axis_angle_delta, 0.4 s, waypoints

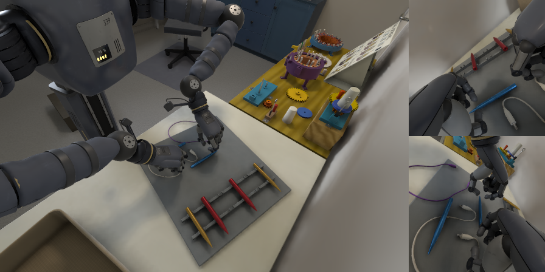R 399 -110 32, 8 7 -99, 66 75 10, 10, tips 17 30 106, 18 65 107, 6 43 75, -10 40 66, -22 39 59. L 468 10 38, 14 -12 -98, -90 40 -18, 8, tips 18 -30 106, 18 -63 108, 6 -44 74, -10 -40 66, -22 -39 59. Base. Camera 607 -390 603, -24 60 -76, 89 44 7

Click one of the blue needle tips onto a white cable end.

right position: 0.0 0.8 -0.6; rotation: -0.09 1.00 -0.02 2.8; gripper: 1.0; thumb: 0.0 0.0 0.0; index: 0.0 0.0 0.0; middle: 0.0 0.1 0.0; ring: 0.0 0.0 0.1; little: 0.0 0.0 0.0
left position: 0.0 0.0 0.0; gripper: 0.8; thumb: 0.0 0.0 0.0; index: 0.0 0.0 0.0; middle: 0.0 0.0 0.0; little: 0.0 0.0 0.0
base: 0.0 0.0 0.0
